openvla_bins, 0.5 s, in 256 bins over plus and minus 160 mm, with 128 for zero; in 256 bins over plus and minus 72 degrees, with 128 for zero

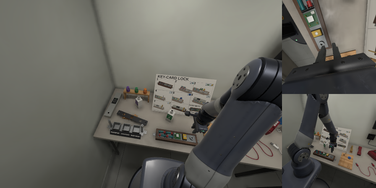R 345 232 698, 0 68 74, 16 -73 67, 23. Base. Camera 768, 0 -68 -73

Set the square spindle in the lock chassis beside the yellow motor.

210 98 155 128 129 129 54 128 128 128
